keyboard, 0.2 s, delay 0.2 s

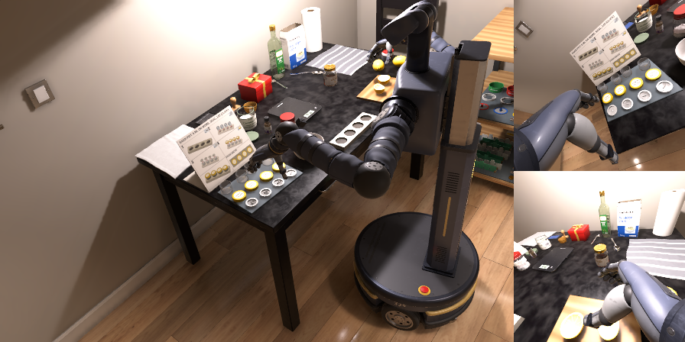R 438 984 2005, -47 70 -54, -75 0 66, 80, tips 15 0 125, 21 94 126, 4 94 126, -13 94 121, -28 96 106. L -95 934 1186, 0 100 0, 80 0 -61, 96, tips 15 12 123, 21 -106 124, 4 -106 125, -13 -107 122, -28 -104 102. Base. Camera 1875, -9 61 78, 99 15 0

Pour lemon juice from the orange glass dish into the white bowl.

B 0 0 7.0
